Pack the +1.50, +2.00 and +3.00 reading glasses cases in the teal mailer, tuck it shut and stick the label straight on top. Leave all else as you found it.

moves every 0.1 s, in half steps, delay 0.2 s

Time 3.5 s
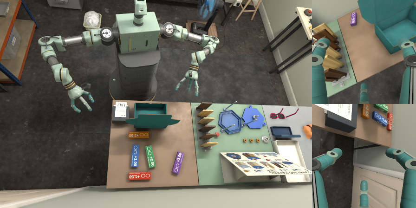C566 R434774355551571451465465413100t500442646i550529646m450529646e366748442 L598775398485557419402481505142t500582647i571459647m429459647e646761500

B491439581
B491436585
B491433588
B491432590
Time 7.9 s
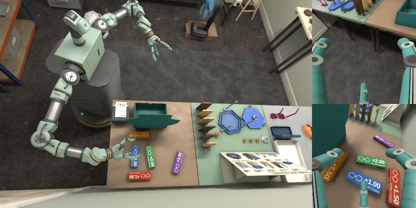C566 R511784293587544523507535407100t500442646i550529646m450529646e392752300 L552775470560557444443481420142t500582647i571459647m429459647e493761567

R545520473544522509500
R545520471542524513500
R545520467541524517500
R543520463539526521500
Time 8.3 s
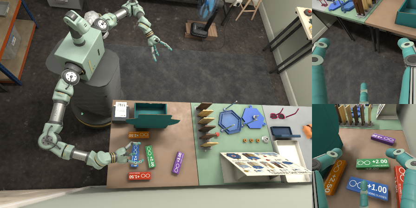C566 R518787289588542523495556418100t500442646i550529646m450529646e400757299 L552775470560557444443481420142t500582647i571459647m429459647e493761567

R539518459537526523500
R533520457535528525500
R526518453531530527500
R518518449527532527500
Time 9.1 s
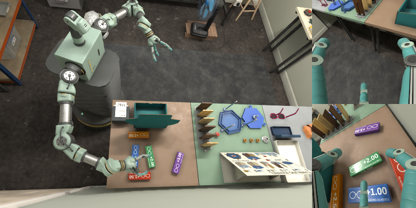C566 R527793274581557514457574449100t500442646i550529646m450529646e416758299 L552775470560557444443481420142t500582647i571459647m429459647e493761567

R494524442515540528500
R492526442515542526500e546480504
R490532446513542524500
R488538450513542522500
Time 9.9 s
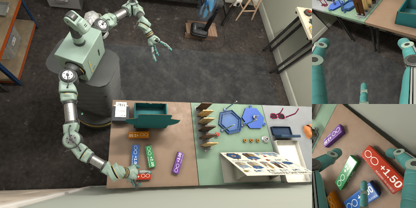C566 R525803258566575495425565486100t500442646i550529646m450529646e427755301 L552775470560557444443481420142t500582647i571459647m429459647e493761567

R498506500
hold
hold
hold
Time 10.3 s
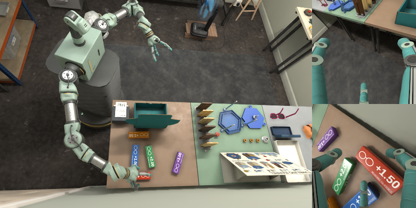C566 R524806257564576493424564490100t500442646i550529646m450529646e428755301 L552775470560557444443481420142t500582647i571459647m429459647e493761567

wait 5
R496520504t500509500i492496500m508496500
R492540504t500513500i489494500m511494500
R492556504i489494500m511494500
R494556502t500507500i490494500m510494500
R498540502t500510500i490494500m510494500
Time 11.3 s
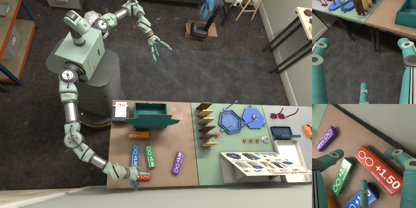C566 R524807257564576493424564490087t500449647i545526647m455526647e428756301 L552775470560557444443481420142t500582647i571459647m429459647e493761567

R498524502t500511500i490494500m510494500
Rt500512500i490494500m510494500
R498504502t500505500i497498500m503498500
R498502502t500501500i497498499m503498499
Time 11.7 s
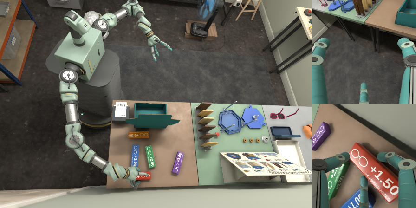C566 R524815257564576493424564490058t500463647i532518647m468518647e428759301 L552775470560557444443481420142t500582647i571459647m429459647e493761567

Rt500503498i491496496m509496496
R498504502t500508496i484492494m515492494
Rt500508497m515493495
hold
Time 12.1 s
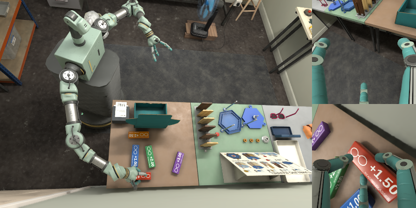C566 R524815257564576493424564490052t500466646i530516646m470516646e428759301 L552775470560557444443481420142t500582647i571459647m429459647e493761567

Ri486496496
hold
hold
hold
hold
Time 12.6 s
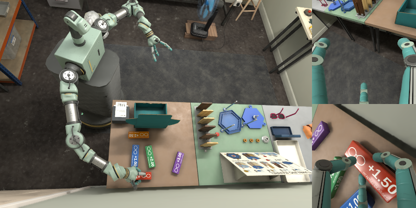C566 R524816257564576493424564490044t500474643i529512645m470512645e428760301 L552775470560557444443481420142t500582647i571459647m429459647e493761567

hold
R498494502
R498472502
R500442504
R504410514500506500500
R511390530500510500500
R520378549500516500500
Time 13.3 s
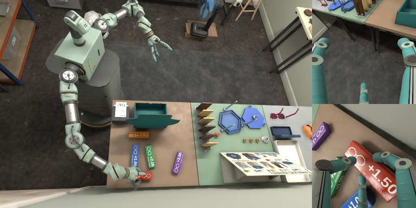C566 R524811257564576493424564490044t500474643i529512645m470512645e427757301 L552775470560557444443481420142t500582647i571459647m429459647e493761567

R526376563500518500500
R532376575500518500500
R537378583500516500500
R539380589500516500500
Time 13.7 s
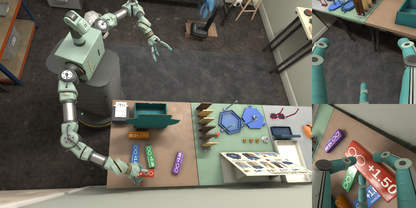C566 R527793264564576488423564496044t500474643i529512645m470512645e425748300 L552775470560557444443481420142t500582647i571459647m429459647e493761567

R537382593500516500500
R537384595500516500500
R535386597500516498500
R537388599500516500500e551428526
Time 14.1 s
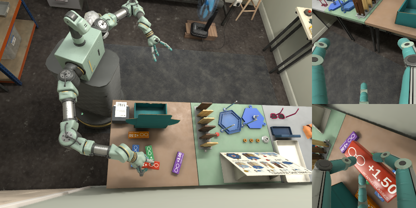C566 R533775277562576482423563502043t500474643i529512645m470512645e428740301 L552775470560557444443481420142t500582647i571459647m429459647e493761567

R535392601500518500500e555428530
R535394603500518500500e559424536
R534396607500518500500
R532398609500518500500
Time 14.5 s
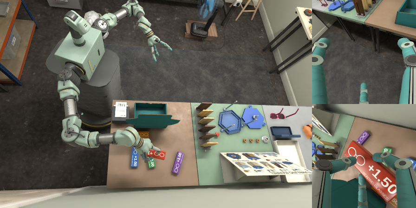C566 R538760289561576478423564508043t500474643i529512645m470512645e433732304 L552775470560557444443481420142t500582647i571459647m429459647e493761567

R530402613500520500500
R528406617500520500500
R526410621500522500500
R522416625500522500500
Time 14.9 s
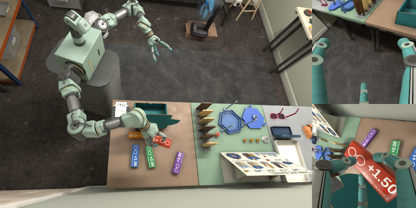C566 R544742308558576471425564517043t500474643i529512645m470512645e445718312 L552775470560557444443481420142t500582647i571459647m429459647e493761567

R516426632500526500500
R509440638500528500500
R501456644500532500500
R491478646500536500500
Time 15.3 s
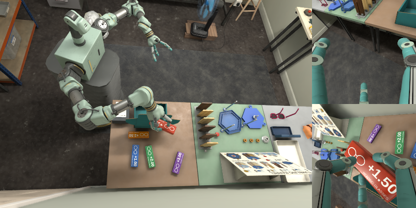C566 R548730327554576464427564526043t500474643i529512645m470512645e455706324 L552775470560557444443481420142t500582647i571459647m429459647e493761567

R483502647498538500500
R475532641498542500500
R470556633500544500500
R470584613500548500500
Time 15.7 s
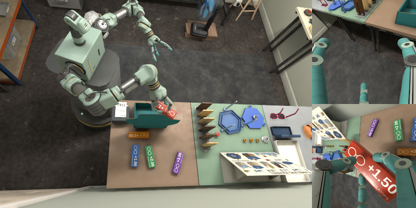C566 R547726346547576456432564537043t500474643i529512645m470512645e461699335 L552775470560557444443481420142t500582647i571459647m429459647e493760567

R471606593500550500500
R476624565500552500500
R483634543500552500500
R495642518500552500500e566562548
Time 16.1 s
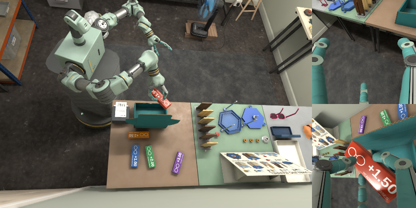C566 R543738366534576444445564554043t500474643i529512645m470512645e473698352 L552775470560557443443481420142t500582647i571459647m429459647e493761567

R504644498500552500500e563572542
R513646480500552500500
R521644467502550500500
R525642459502550498500
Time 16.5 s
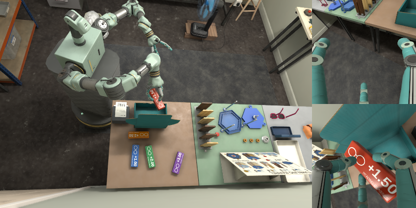C566 R541757370519576437460564565043t500474643i529512645m470512645e480705357 L552775470560557443443481420142t500582647i571459647m429459647e493761567

R527634457500546498500
R521616461500540498500
R515590469500532500500
R507556482500520500500
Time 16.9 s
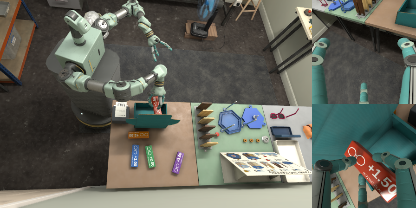C566 R545781364500576435481564575043t500474643i529512645m470512645e490724361 L552775470560557443443481420142t500582647i571459647m429459647e493761567

R502530490
R498512496500504498500
hold
hold
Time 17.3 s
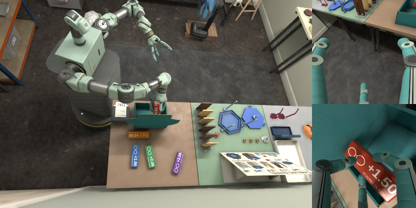C566 R547790361492576435489564576043t500474643i529512645m470512645e492729363 L552775470560557443443481420142t500582647i571459647m429459647e493761567

R498500498500500500500
hold
hold
R496500500
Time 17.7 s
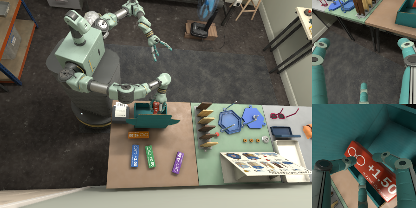C566 R547790360492576435490564576043t500474643i529512645m470512645e492730362 L552775470560557443443481420142t500582647i571459647m429459647e493761567

hold
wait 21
R494522494
R492546490500502500500
R492576490
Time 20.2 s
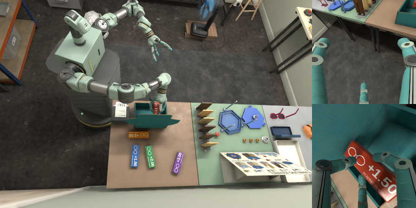C566 R547790361492576435490564576043t500474643i529512645m470512645e493730363 L552775470560557443443481420142t500582647i571459647m429459647e493761567

R494592492
R496594496e510558508
R496586498
R496568500
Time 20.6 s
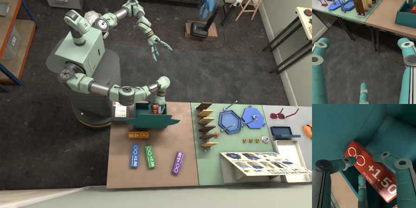C566 R546801359491576435491564576043t500474643i529512645m470512645e493735361 L552775470560557443443481420142t500582647i571459647m429459647e493761567

R496552500
R498540498
R498534498
hold
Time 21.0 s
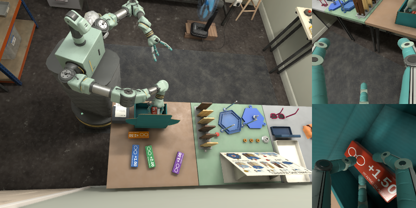C566 R546811359491576435491564576043t500474643i529512645m470512645e494743362 L552775470560557443443481420142t500582647i571459647m429459647e493761567

R496514500
hold
hold
hold
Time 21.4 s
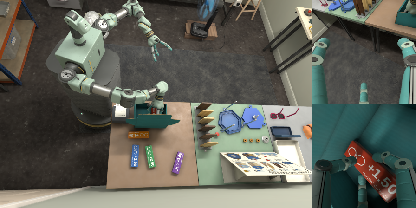C566 R546815359492576435491564576043t500474643i529512645m470512645e495746363 L552775470560557443443481420142t500582647i571459647m429459647e493761567

hold
hold
R498502496
hold
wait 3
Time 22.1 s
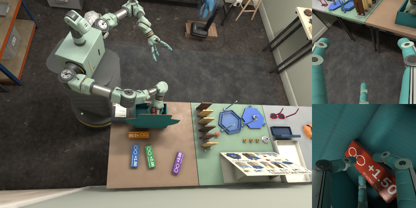C566 R546815359492576435491564576043t500474643i529512645m470512645e495746362 L552775470560557443443481420142t500582647i571459647m429459647e493761567

R496500498
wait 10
R498502498t500498500i489497496m512497496
Rt500488503i499503500m501503500
Rt500475504i514512502m487511502
Rt500471503i521516502m480516502
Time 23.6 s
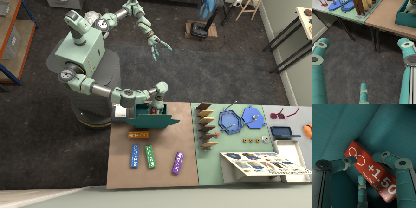C566 R546815359492576435491564576044t500473643i529511645m470512645e494746362 L552775470560557443443481420142t500582647i571459647m429459647e493761567

Ri521516501m479516501
Ri512509499m488509499
Ri504504499m492507499
Rm493507499
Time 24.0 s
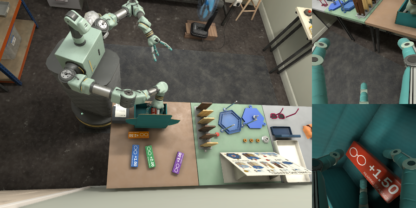C566 R546815359492576435491564576092t500444647i549527647m455524647e494746362 L552775470560557443443481420142t500582647i571459647m429459647e493761567

Rm493507499
Rm492508499
hold
Rm492508500
R498506500m492509500
hold
Rm492510499
Rm491510499
R496496500m491511499
R496468500
R496438500m491511499
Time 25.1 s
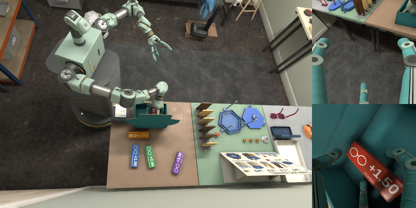C566 R546814359492576435491564576098t500443647i550529647m452526646e494746362 L552775470560557443443481420142t500582647i571459647m429459647e493761567

R498412500
R496398500m503496501
R494392502m506493501
R488386506496500498500m507493501
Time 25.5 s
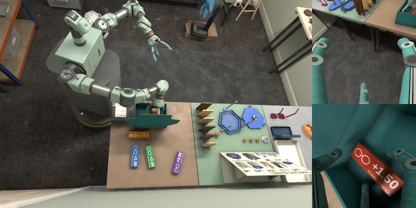C566 R546806359492576435491564576106t500443647i550529647m443537646e494737362 L552775470560557443443481420142t500582647i571459647m429459647e493761567

R480378515490500494500m504496500
R471370523484500493500m502498500
R463364527482500491500
R459360525480502491500
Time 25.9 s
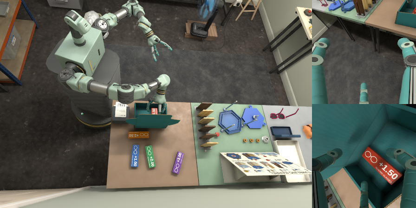C566 R545788360493574433492566575100t500442647i550529647m449530647e491724363 L552775470560557443443481420142t500582647i571459647m429459647e493761567

R457358521480502491500
R458358515478502493500
R458358507480502495500
R462358495482504495500
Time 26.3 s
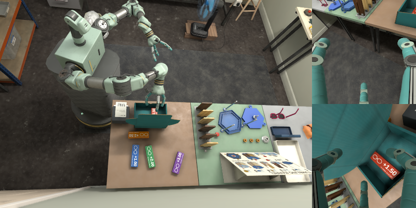C566 R539766364496567426495574567100t500442647i550529647m449530647e485707368 L552775470560557443443481420142t500582647i571459647m429459647e493761567

R465360479484504497500e449416528
R471364459488504498500
R480376435492504500500
R489390408500506504500
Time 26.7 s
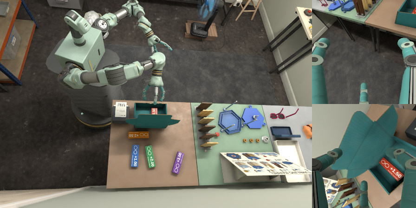C566 R534744363497560420498580560100t500442647i550529647m450530647e477693372 L552775470560557443443481420142t500582647i571459647m429459647e493761567

R500412386506506506500
R508432370510506508500
R513456357514504510500
R517474353516502509500
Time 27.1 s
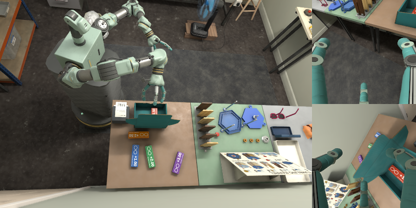C566 R533727350493560420498580560100t500442647i550529647m450530647e471687369 L552775470560557443443481420142t500582647i571459647m429459647e493761567

R519496351518502509500
R521514351518500507500
R521532353518500507500
R519548359518498505500e547588454
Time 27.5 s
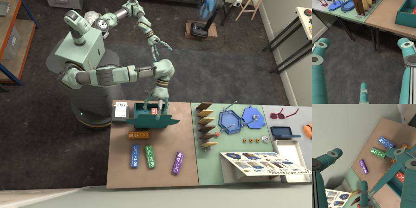C566 R536723328489566426495574567100t500442647i550529647m450529647e473692361 L552775470560557443443481420142t500582647i571459647m429459647e493761567

R518566367518496505500e549598458
R514584375516494501500e541596457
R510602388514492500500e526588451
R505614402510490498500e506572436
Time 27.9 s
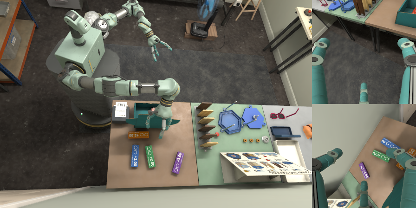C566 R540730307487573433492567574100t500442647i550529647m449529647e479705354 L552775470560557444443481420142t500582647i571459647m429459647e493760567

R501626418508490496500
R498634432506488494500
R496640444504486492500
R494644454504486490500
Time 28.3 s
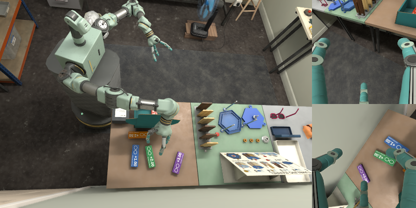C566 R541747292490577437489562578100t500442647i550529647m449529647e478715343 L552775470560557443443481420142t500582647i571459647m429459647e493761567

R493646464502486488500
R491648470502486488500
R489650478500484486500
R487650484500484488500
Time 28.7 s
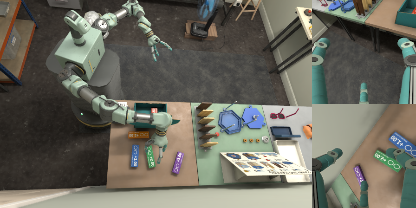C566 R541769285498578438486562577100t500442647i550529647m449529647e471724329 L552775470560557443443481420142t500582647i571459647m429459647e492761567

R488648488498484488500
R488638492498486488500e477570463
R490618496
R492588500500492492500
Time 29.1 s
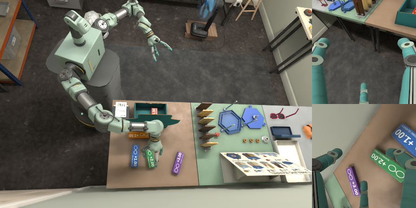C566 R540791282508577437484563576100t500442647i550529647m449529647e465736320 L552775470560557443443481420142t500582647i571459647m429459647e493761567

R496552502500496496500
hold
R498510500
hold
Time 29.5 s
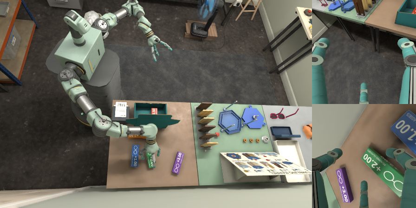C566 R540805282514577437484564575100t500442647i550529647m449529647e463741318 L552775470560557444443481420142t500582647i571459647m429459647e493760567

R498502500
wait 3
R498500502
hold
hold
R498522502t500505500i494497500m506496500
R498542502t500511500i490494500m510494500
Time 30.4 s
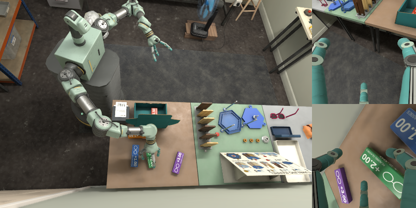C566 R540805282514577437483564575100t500442647i550529647m449529647e464741318 L552775470560557444443481420142t500582647i571459647m429459647e493760567

R498558502i489494500m510494500
R498556500t500508500i490494500m510494500
R498542500t500506500i490494500m510494500
Rt500511500i490494500m510494500
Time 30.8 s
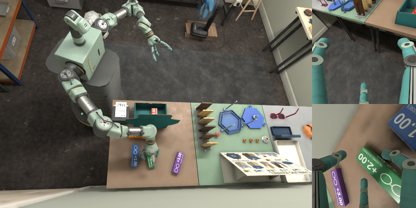C566 R540812282514577437483564575077t500453647i540523647m460523647e465745319 L552775470560557444443481420142t500582647i571459647m429459647e493760567

Rt500512500i490494500m510494500
R496504500t500512500i490494500m510494500
R496504500t500506500i495497500m505497500
Rt500506500i500501500m500501500
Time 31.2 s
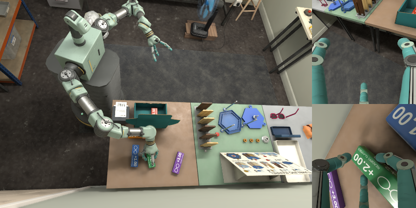C566 R540815282514577437483564575053t500465647i530517647m469517647e465747319 L552775470560557443443481420142t500582647i571459647m429459647e493760567

R498504500t500503499i494498498m506498498
Rt500507497i488495496m512495496
R498504500t500510495i482491493m518491493
R498504500t500510496i481491493m519491493
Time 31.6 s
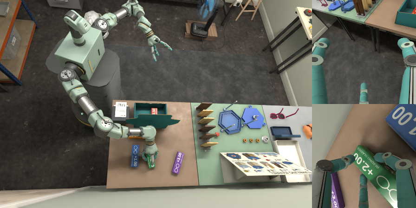C566 R540815282514577437483564575048t500472646i530515647m470516647e465747319 L552775470560557444443481420142t500582647i571459647m429459647e492760567

Rt500506498
Ri482495494
hold
hold
R498472500t500499500m517497494
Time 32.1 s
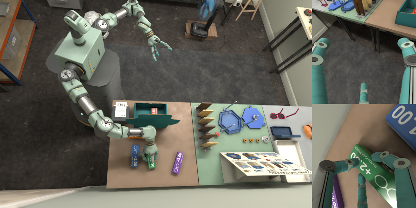C566 R540816282514577437483564575038t500481642i529510646m471510646e465748319 L552775470560557444443481420142t500582647i571459647m429459647e492760567

R498442502i483497495m517497495
R498404502500498500500
R496382502500494500500i482497494
R496366502500490500500m518496494
R496358506500484500500t500501500
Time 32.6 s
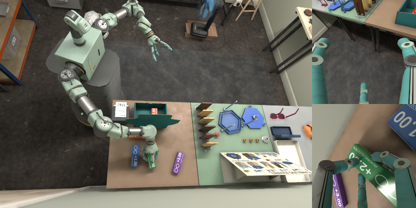C566 R540807282514577437483564575038t500480642i529510646m471510646e463741318 L552775470560557444443481420142t500582647i571459647m429459647e492760567

R496354512500482500500
R497352516500480500500
R497352522500478500500
R497352528500478500500
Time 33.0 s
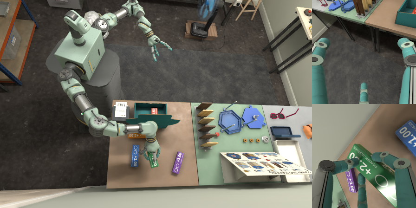C566 R540786283519576438477564573038t500481642i529510646m471510646e458729316 L552775470560557444443481420142t500582647i571459647m429459647e492760567

R495354538500478500500t500499500
R496356546500480500500i483497495m517497495
R496362558500480500500
R496368570500482500500
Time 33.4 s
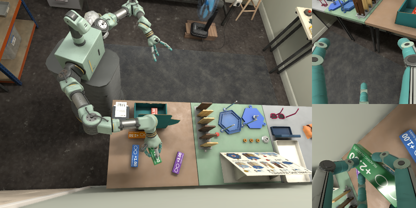C566 R540763288526576441469564570038t500480642i529510646m471510646e453717317 L552775470560557444443481420142t500582647i571459647m429459647e493760567

R497376584500484500500i482497494m518497494e497422544
R495386596500488500500t500501500
R496398610500492500500
R494412620
